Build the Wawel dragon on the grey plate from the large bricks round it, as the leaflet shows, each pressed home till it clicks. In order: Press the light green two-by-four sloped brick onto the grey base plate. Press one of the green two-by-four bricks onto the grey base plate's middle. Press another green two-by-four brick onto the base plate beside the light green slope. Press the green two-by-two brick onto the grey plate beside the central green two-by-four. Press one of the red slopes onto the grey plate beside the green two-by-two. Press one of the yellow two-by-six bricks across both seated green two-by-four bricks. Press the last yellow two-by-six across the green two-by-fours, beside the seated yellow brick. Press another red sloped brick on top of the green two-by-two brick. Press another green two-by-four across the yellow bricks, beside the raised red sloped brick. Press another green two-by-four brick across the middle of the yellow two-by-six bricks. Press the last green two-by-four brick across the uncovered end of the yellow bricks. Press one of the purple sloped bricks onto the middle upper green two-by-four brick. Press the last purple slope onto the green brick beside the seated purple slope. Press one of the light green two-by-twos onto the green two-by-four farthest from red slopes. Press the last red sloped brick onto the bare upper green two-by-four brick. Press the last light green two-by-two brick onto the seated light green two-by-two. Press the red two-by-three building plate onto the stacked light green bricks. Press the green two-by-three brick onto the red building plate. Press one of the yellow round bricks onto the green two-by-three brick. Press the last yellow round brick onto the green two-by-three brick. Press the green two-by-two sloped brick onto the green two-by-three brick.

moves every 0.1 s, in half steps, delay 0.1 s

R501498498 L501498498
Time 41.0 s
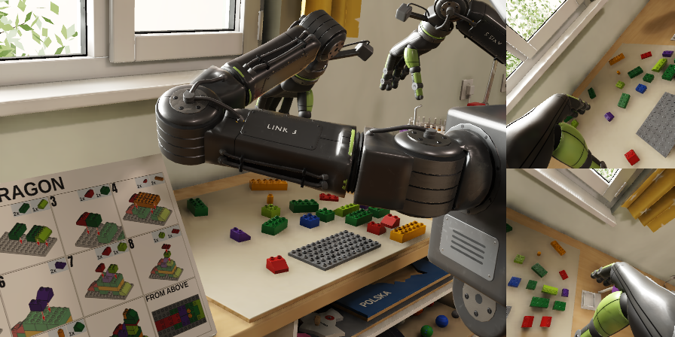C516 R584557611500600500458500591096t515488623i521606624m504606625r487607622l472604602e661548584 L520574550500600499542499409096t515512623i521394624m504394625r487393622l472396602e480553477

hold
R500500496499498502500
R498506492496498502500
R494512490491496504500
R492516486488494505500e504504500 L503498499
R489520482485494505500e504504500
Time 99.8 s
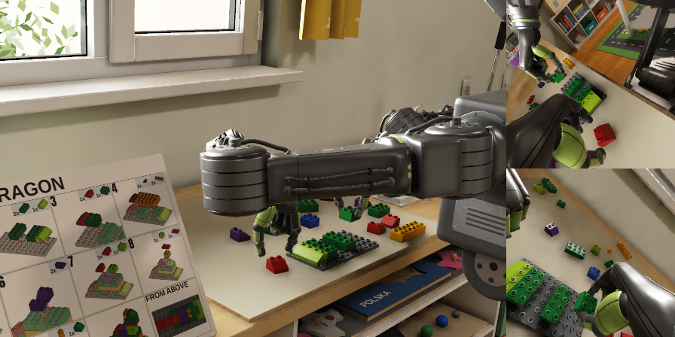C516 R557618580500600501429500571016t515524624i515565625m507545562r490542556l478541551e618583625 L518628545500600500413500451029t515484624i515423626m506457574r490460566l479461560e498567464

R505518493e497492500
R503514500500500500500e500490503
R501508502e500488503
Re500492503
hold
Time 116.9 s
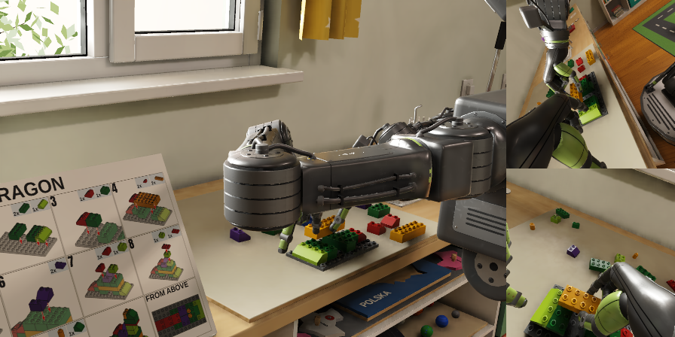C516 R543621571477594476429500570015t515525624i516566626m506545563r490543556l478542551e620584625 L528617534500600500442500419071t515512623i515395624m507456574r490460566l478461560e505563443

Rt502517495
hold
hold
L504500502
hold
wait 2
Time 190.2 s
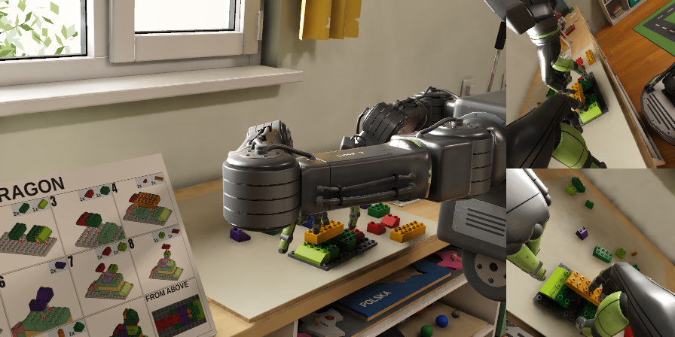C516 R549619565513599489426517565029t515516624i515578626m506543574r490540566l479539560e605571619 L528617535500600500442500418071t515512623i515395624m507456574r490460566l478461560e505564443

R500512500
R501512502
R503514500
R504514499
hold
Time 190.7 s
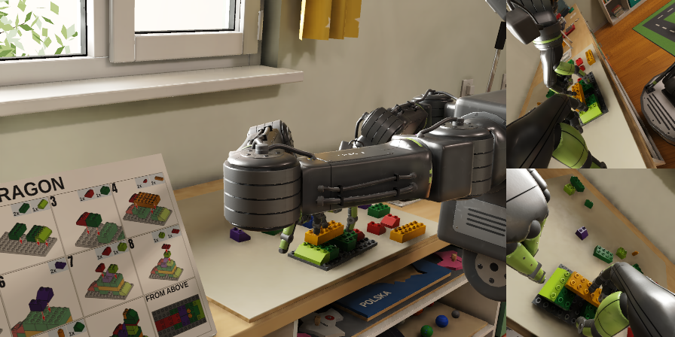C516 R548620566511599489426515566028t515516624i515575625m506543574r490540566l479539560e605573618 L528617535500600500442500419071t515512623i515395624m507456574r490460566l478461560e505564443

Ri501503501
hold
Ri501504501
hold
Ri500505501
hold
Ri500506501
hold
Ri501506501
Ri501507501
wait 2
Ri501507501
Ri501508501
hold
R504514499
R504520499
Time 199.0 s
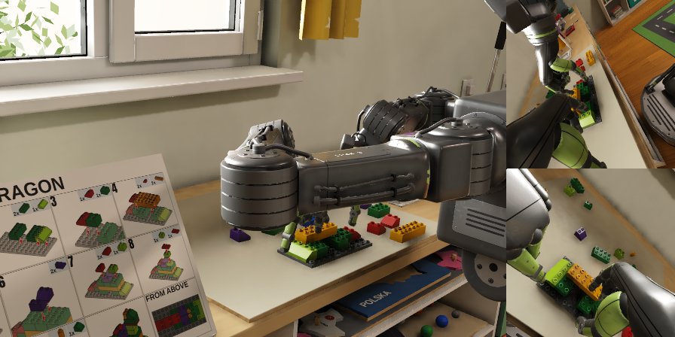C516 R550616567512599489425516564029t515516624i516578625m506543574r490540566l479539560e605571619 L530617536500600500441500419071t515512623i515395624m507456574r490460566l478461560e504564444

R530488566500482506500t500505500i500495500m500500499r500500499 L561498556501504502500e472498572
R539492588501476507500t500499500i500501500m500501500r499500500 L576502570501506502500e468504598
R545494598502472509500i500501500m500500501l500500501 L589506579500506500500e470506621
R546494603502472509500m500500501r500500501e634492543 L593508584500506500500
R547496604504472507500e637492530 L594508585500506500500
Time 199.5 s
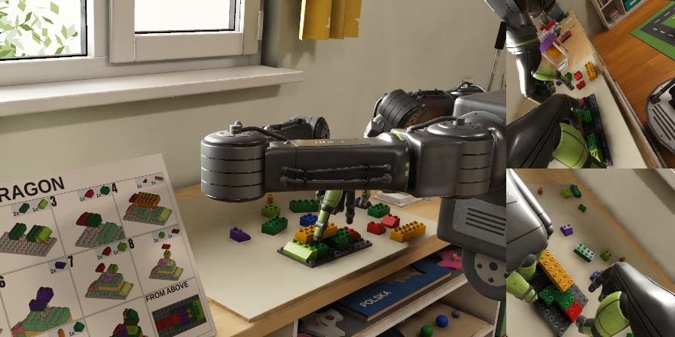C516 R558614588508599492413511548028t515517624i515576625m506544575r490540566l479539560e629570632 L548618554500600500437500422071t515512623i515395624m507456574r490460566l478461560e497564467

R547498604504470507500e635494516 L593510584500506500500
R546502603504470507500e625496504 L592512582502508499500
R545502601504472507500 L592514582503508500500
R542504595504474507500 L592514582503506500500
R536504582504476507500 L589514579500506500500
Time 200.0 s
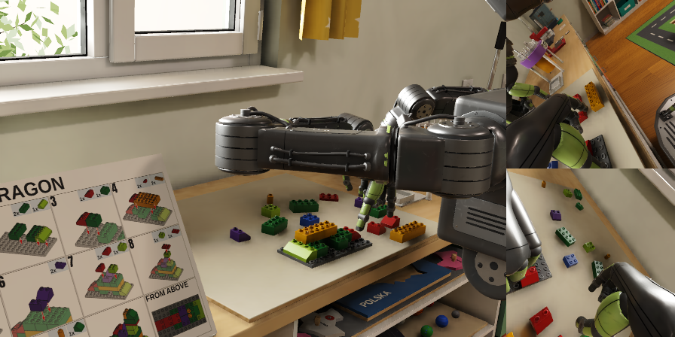C516 R570615616503600497403504524029t515517624i515577625m506544575r490540566l479539560e663568635 L573622576500600500432499426071t515512623i515395624m507456574r490460566l478461560e500566505

R529508565505480506500 L582516574500506500500
R519508544505488503500 L569516562503504500500
R511508525504492502500 L554516548503504500500
R505504509 L534514534
L523512520502502499500
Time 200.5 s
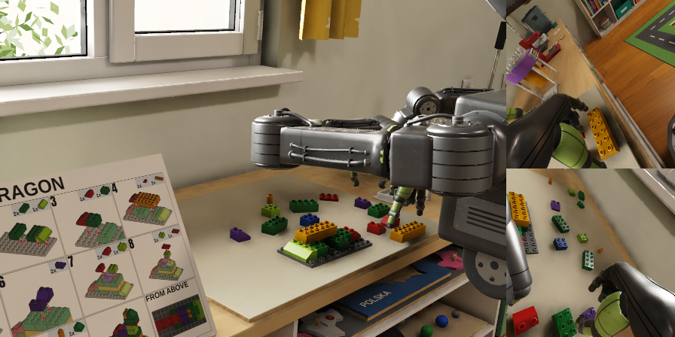C516 R576617630499600500401499510029t515517624i515577625m506544575r490540566l479539560e676568633 L593627594499600499429499430071t515512623i515395624m507456574r490460566l478461560e515572532

R500498497500500500500 L511506509
hold
hold
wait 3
R498498494 L498496494
hold
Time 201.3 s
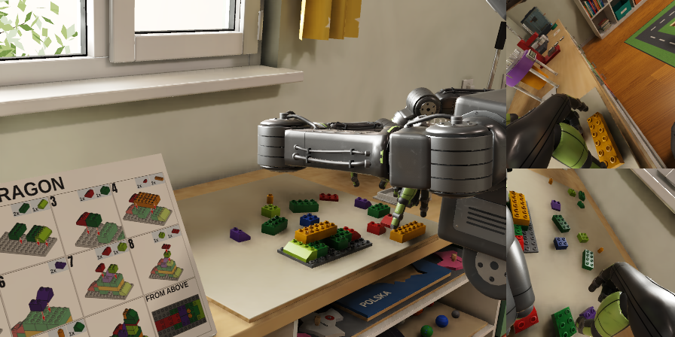C516 R576617630499600500401499510029t515517624i515577625m506544575r490540566l479539560e676568633 L594628596500600500429500430071t515512623i515395624m507456574r490460566l478461560e517573533

hold
hold
hold
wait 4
L500514497
L502528499
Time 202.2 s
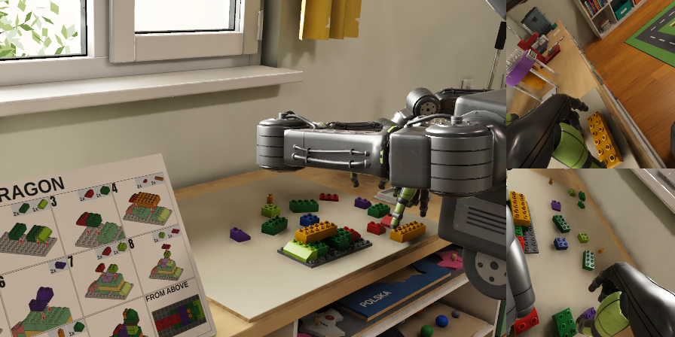C516 R576617630499600500401499510029t515517624i515577625m506544575r490540566l479539560e676568633 L594628596500600500429500430071t515512623i515395624m507456574r490460566l478461560e516573533

L502530499
L500522497e503510500
L500510497e501500502
L500502497
hold
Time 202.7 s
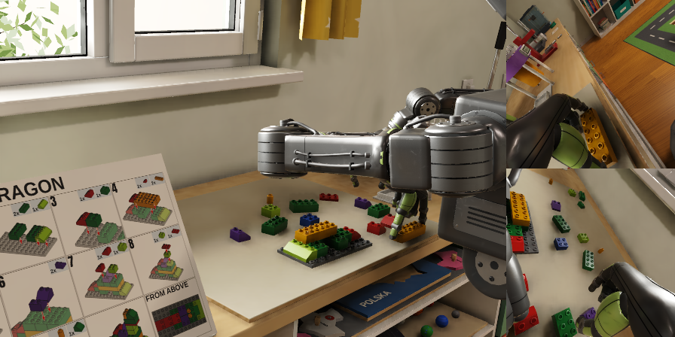C516 R576617630499600500401499510029t515517624i515577625m506544575r490540566l479539560e676568633 L594634596500600500429500430071t515512623i515395624m507456574r490460566l478461560e517576533

hold
L499498498
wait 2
Lt500492502i500508502
L500500497t500491501i500511502
hold
L500498497t500496501i500505501
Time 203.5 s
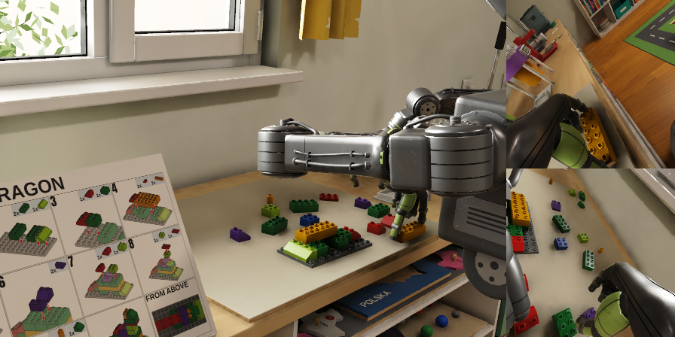C516 R576617630499600500401499510029t515517624i515577625m506544575r490540566l479539560e676568633 L594634596500600500429500430065t515508624i515399625m507456574r490460566l478461560e517576533

Lt500491502i500508502m500500498r500500498l501499498
Lt500486503i500513503m500500497r500500497
Lm500500497l501499497
Li500514503m500500497r500500497
Lm500500497r500500497l501500498
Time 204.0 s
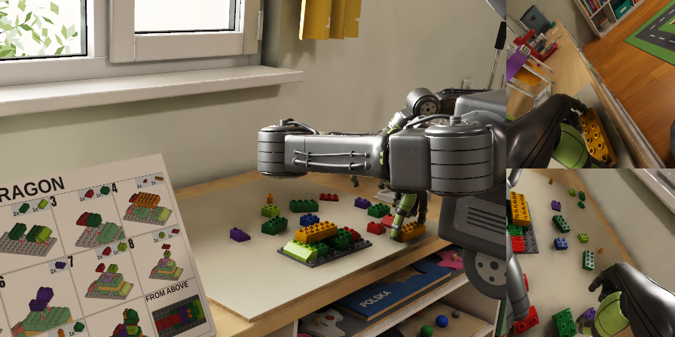C516 R576617630499600500401499510029t515517624i515577625m506544575r490540566l479539560e676568633 L594634596500600500429500430064t515507624i515400625m507456571r490460563l479460558e517576533

Lm500500497l500500498
L500496497m500500497r500500497l500500498
L497488497
L492476494m500500497r500499497l500499498
L474466482500502500500
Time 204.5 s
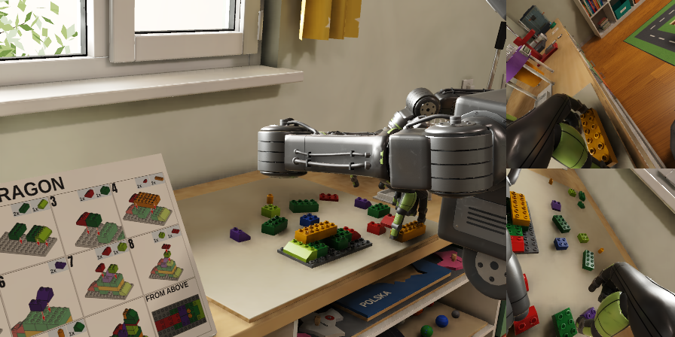C516 R576617630499600500401499510029t515517624i515577625m506544575r490540566l479539560e676568633 L593632595500600500429500430064t515508624i515400625m507456567r490460559l479460554e516574532

L455464470i500513502m500500497r500499498l500499498
L432464458
L416464448500502500500
L407464440m500499499r500499499l500499499e447472411
L401466437500502500500e452472401
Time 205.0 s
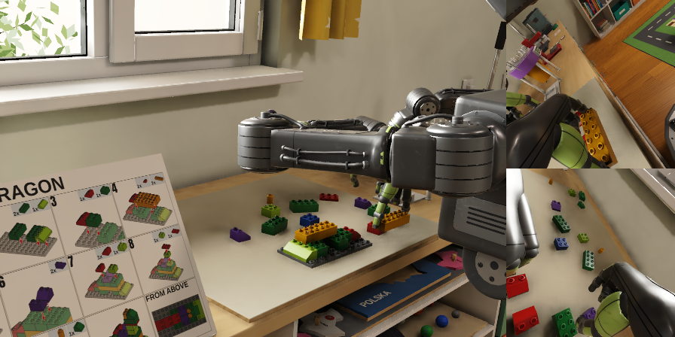C516 R576617630499600500401499510029t515517624i515577625m506544575r490540566l479539560e676569633 L577623586500600500428500431064t515508624i515401625m507456563r490459557l478459552e504568514

L401470437
L401472440500502500500r500499499
L411480445497504500500
L423486450
L441494461
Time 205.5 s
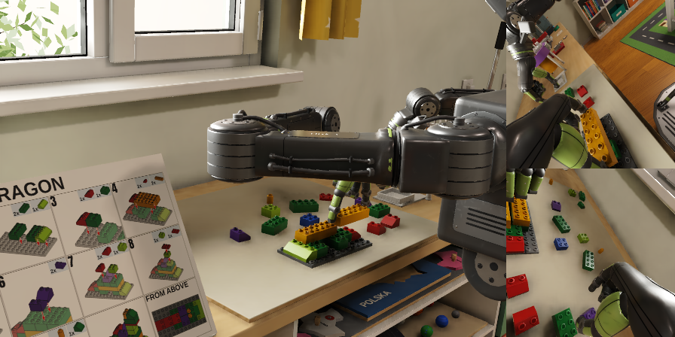C516 R576617630499600500401499510029t515517624i515577625m506544575r490540566l479539560e676569633 L554617572500600501426500432065t515508624i515401625m507455563r490458556l478458551e497566493

L457500474
L477510485
L493516495
L500514500
L502508499e500500500
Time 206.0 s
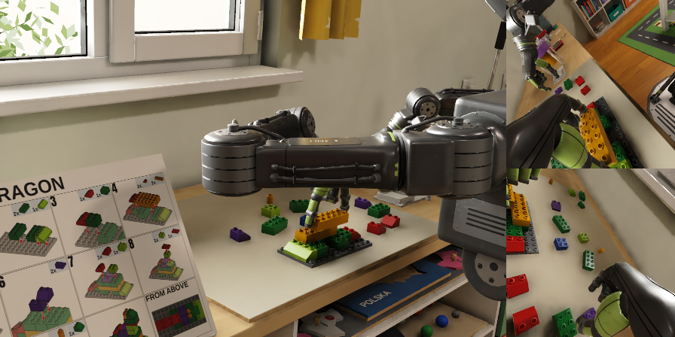C516 R576617630499600500401499510029t515517624i515577625m506544575r490540566l479539560e676569633 L544619566500600500426500433065t515508624i515401625m507455563r490458556l478458551e496568483

Le500496500
L502500499
hold
hold
hold
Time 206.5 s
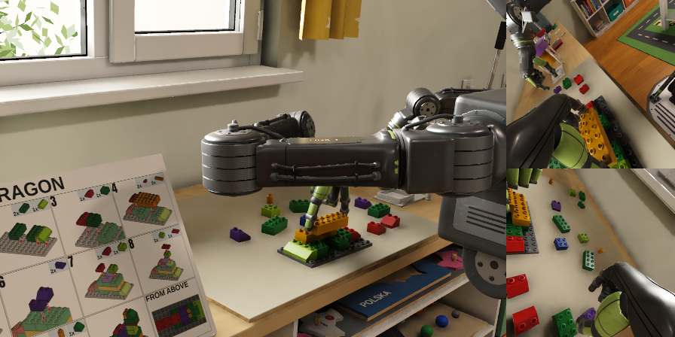C516 R576617630499600500401499510029t515517624i515577625m506544575r490540566l479539560e676568633 L544620566500600500426500433065t515508624i515401625m507455563r490458556l478458551e496567483

hold
hold
hold
L502498499
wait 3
L506500500502500499500
L510504499503502497500
L507514499t499486503i501512502
L502520499
L500520500
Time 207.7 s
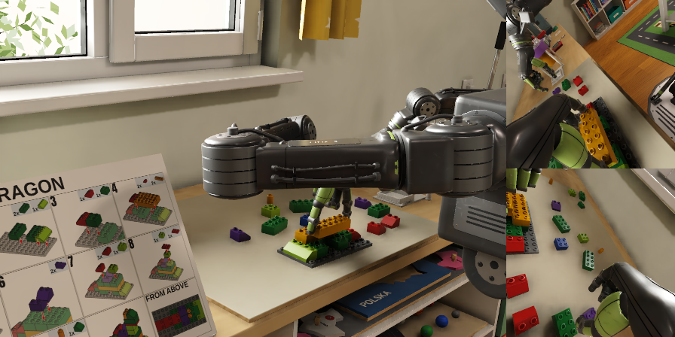C516 R576617630499600500401499510029t515517624i515577625m506544575r490540566l479539560e676568633 L546622566501600501426501433065t515508624i515401625m507455563r490458556l478458551e496569483

L500516500
L500514500
L499510498
L500508497
L500506497
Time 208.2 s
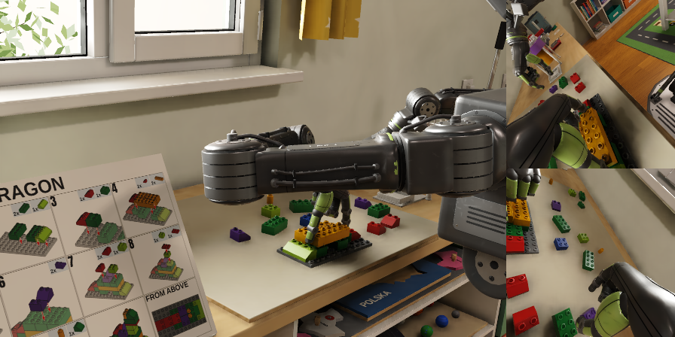C516 R576617630499600500401499510029t515517624i515577625m506544575r490540566l479539560e676568633 L545626567501600501426501433065t514508624i516400625m507455563r490458556l478458551e496571484

L500508497
L500510497500500500500t502486502
L500508497
L500506497
hold
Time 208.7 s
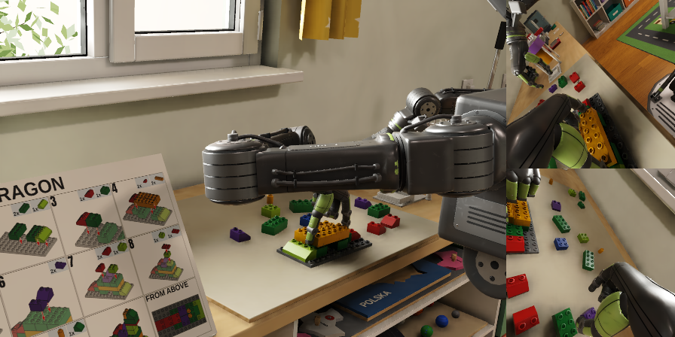C516 R576617630499600500401499510029t515517624i515577625m506544575r490540566l479539560e676568633 L546627567500600501426501433064t515507624i516400625m507455563r490458556l478458551e496571484

L500504497
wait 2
L500498497
L500492497
L499492498499498498500
L499494498497498497500
L499498498
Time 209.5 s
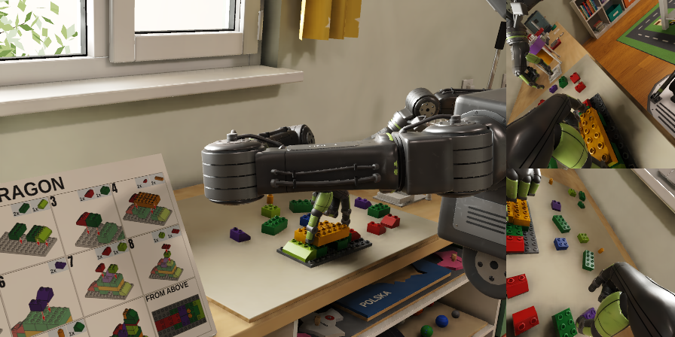C516 R575617630499600500401499510029t515517624i515577625m506544575r490540566l479539560e676568633 L545626567501600500426501433064t516507624i516400625m507455563r490458556l478458551e496571484

L499504498499500498500
L500506497
L500506497
L502506499
L502506499
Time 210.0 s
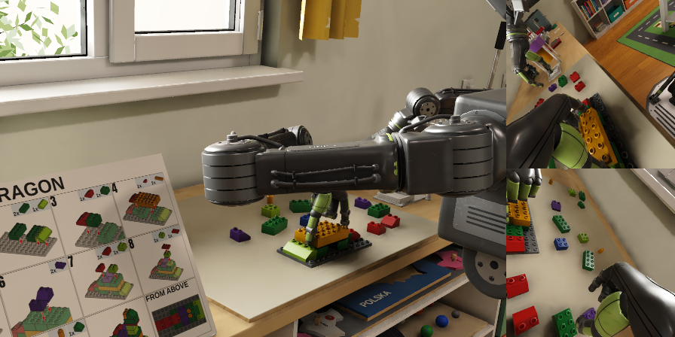C516 R576617630499600500401499510029t515517624i515577625m506544575r490540566l479539560e676568633 L545627567502600499426501433064t516507624i516400625m507455563r490458556l478458551e496572484

hold
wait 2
L500502497t500489503i499509502
L500500497t500496501i500503501
L500490497t500501500i500499500
L500480497t500502500i500498500e498484501
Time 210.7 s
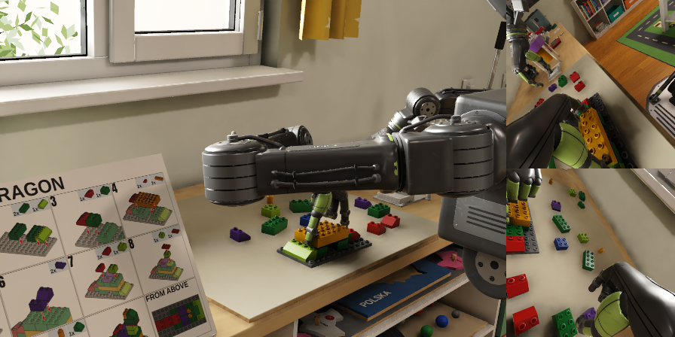C516 R576617630499600500401499510029t515517624i515577625m506544575r490540566l479539560e676568633 L545627567502600499426501433066t515509624i515399625m507455563r490458556l478458551e496572484

L500466497495500504500t500504499i500496499
L496460493491500511500t500504499i500495499m500501505r500500503l501502503
L482466479489500515500t500502499i500497499m500502507r500501504l500501503
L464478465489502518500m500502508r500502507l500501504
L455484457489502518500m500500506r500500504
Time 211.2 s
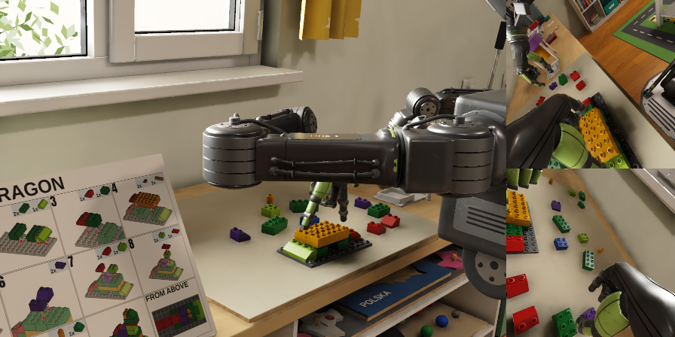C516 R576617630499600500401499510029t515517624i515577625m506544575r490540566l479539560e676568633 L542619564494600492426491433072t515513623i515395624m507457568r490458559l478459554e496565485

L459488459490500516500m500499504r500500504l501502504
L475498474494500511500m500499503r500500502
L494510490l501501503
L500512497r500500502
L500512500r500500502
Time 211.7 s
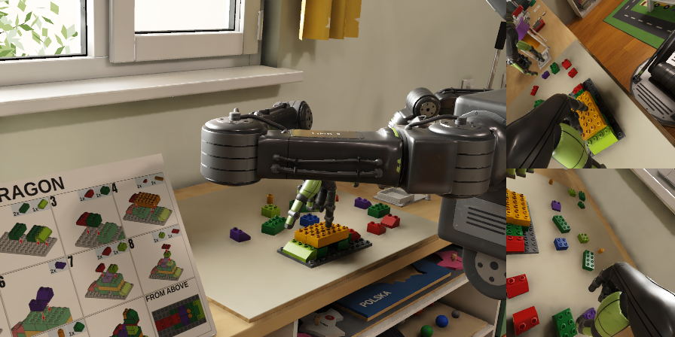C516 R576617630499600500401499510029t515517624i515577625m506544575r490540566l479539560e676568633 L535619557485598487427480434072t515513623i515394624m507457574r490459564l479461559e496562480

L500518500l500500501
L502526499r500501501
L500538497498500501500
L499546498e501510510
L499544498
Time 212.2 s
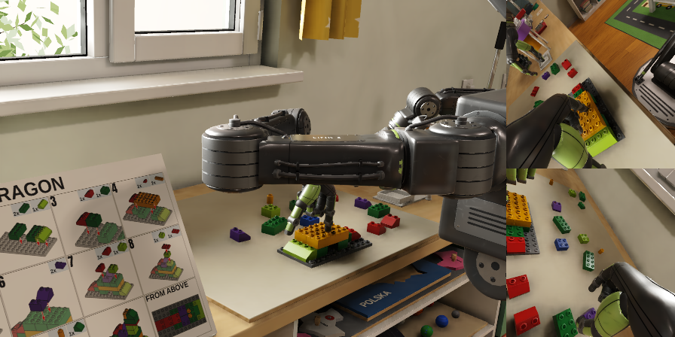C516 R576617629499600501401499510029t515517624i515577625m506544575r490540566l479539560e676568633 L535622557487599491426485434072t515513623i514394623m507457574r490460566l479461560e496565479

L497538497
L497518497i503501501
R498500504 L497496497
L500480497i504504502
L500470497
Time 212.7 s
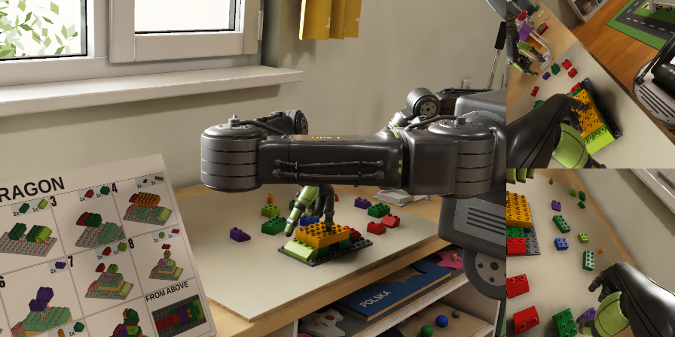C516 R576617630499600500401499510029t515517624i515577625m506544575r490540566l479539560e676568633 L534622557487599489427483434073t515513623i515393623m507457574r490460566l479461560e496564478

L502474496i500501500
L502488496
Li499499500
Li499499500
hold
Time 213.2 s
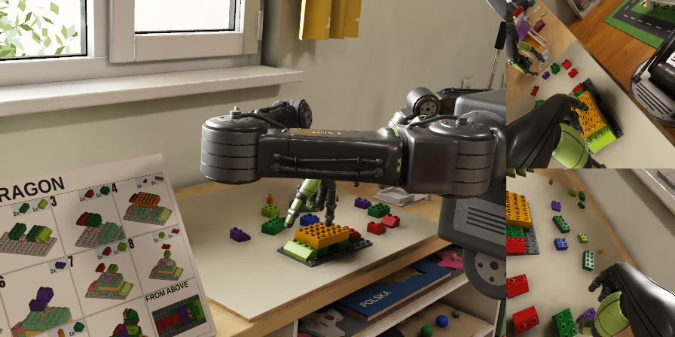C516 R576617630499600500401499510029t515517624i515577625m506544575r490540566l479539560e676568633 L534618557485598487427480435072t515513623i516394624m507457574r490460566l479461560e496562480

hold
hold
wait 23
R500494484500508500500 L497492508502498499500t500493502i500503501
R501492467500518500500 L491486523504494499500t500489502i500512502
R500496448500530500500 L482490544506490498500
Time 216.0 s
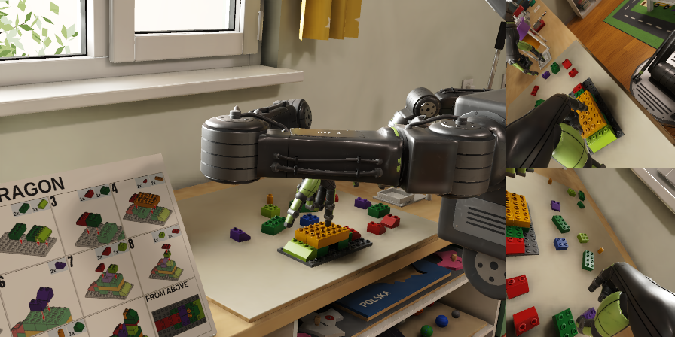C516 R576617629499600500401499512029t515517624i515577625m506544575r490540566l479539560e676568633 L534618557485598487427480434071t515512623i515395624m507457574r490460566l479461560e496562480

R502506432500538500500 L476500561509486495500t500493500i500507500
R501516418500546500500 L469512577511482491500t500499500i499500500e503512540
R500522411500552500500e424522510 L463518589512480490500t500491501i500508501m500500499r500500499l500500499
R499524416500548500500 L463522592513478491500t500498500i500501500m499500500r499500500l501500500
R499520435500540500500 L465524588512478492500l501500500
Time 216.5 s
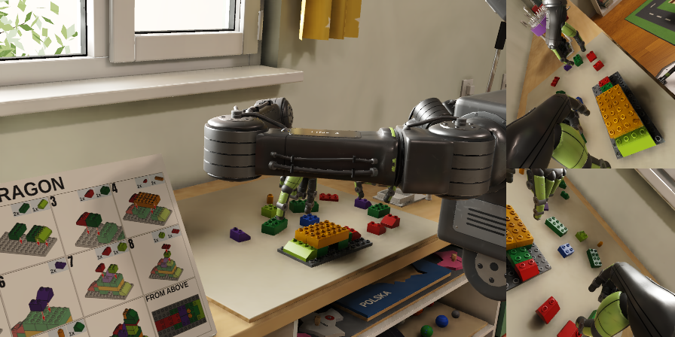C516 R576620610500600500412500547029t515517624i515577625m506544575r490540566l479539560e666572634 L527619575492599492437489423054t515500625i515407626m507456574r490460566l479461560e496564490

R502522456500528500500 L470524573510482494500i500497499m500500501
R502518472500516500500 L479522558509486495500
R501512486 L487520537507492496500
L493516522505496496500
R502498499 L497508508502498499500
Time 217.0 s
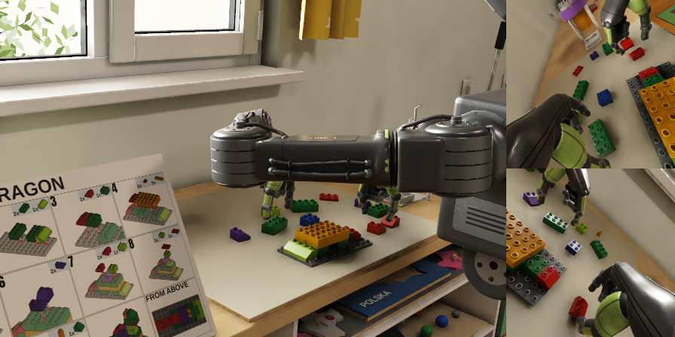C516 R575625599499600500424499565029t515517624i515577625m506544575r490540566l479539560e653578634 L520626594499600500448499415052t516499624i515407625m506457575r490460566l479461560e499570501

hold
hold
hold
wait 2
R501498502
hold
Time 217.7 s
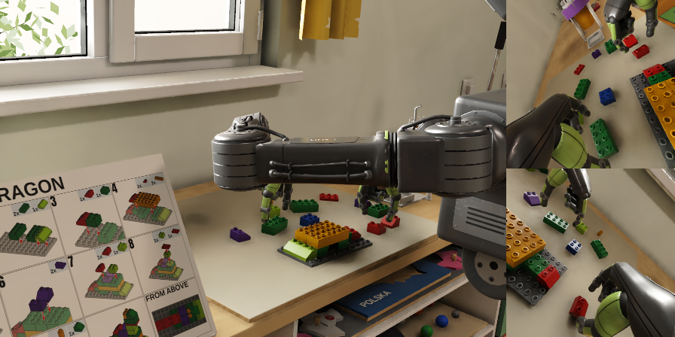C516 R576625599499600500424499565029t515517624i515577625m506544575r490540566l479539560e653578634 L520627595500600500449500414052t516499624i515407625m506457575r490460566l479461560e499571501

hold
hold
R503516497500502500500t500505500i500495500
R503532497
R503532497t500505500
R503522497502500499500t500504500i500496500
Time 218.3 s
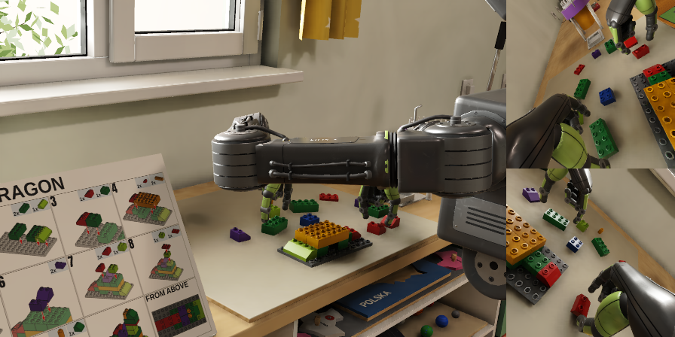C516 R576629600499600500425500566024t515520624i515573625m506544575r490540566l479539560e653580634 L520627595500600500449500414052t516499624i515407625m506457575r490460566l479461560e499571501

R502512499t500504500i500496500
R500502497500500500500i500496500
Rt500504500i500496500
R502498499t500504500i500495500
Rt500502499i500497499m500500499r500500499l500500499
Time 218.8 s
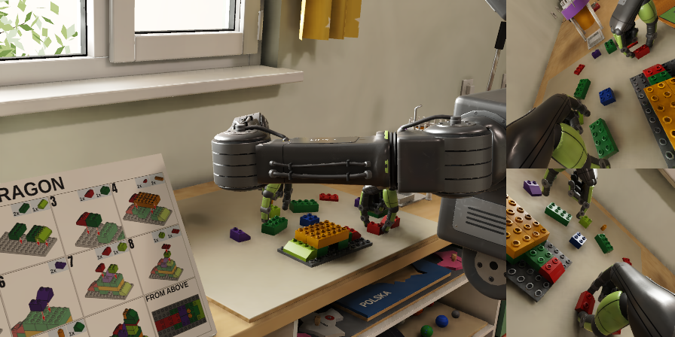C516 R576632600500600500425500566017t515525624i515569626m506544575r490540566l479539560e653582633 L520627595500600500449500414052t516499624i515407625m506457575r490460566l479461560e499571501

Rt500506498i500494498m500500498r500501498l500501498
Rt500511497i501490497m500500497r500500497l501500497
Rt501511498m500500497r500500497l501501497
R502496499i502490498m500500497r500500497
R500486497m500500497r500500497l501500498
R495474494m500500497r500500497l500500498
R483460483500502500500m500500497r500500497l500500498
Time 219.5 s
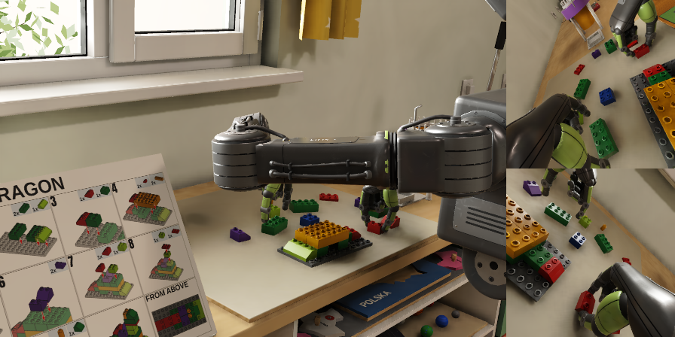C516 R576631600500600500425500566015t515526624i516568625m506544570r490540562l479540556e653582633 L520627595500600500449500414052t516499624i515407625m506457575r490460566l479461560e499571501

R467452471500506500500e431484499
R447448453500510500500m500500497r500501497l500501498e394482491
R432446440500512500500
R431452438500510500500m500500497l500501498e375472468
R438464443500510500500r499501498l500501498e393450468
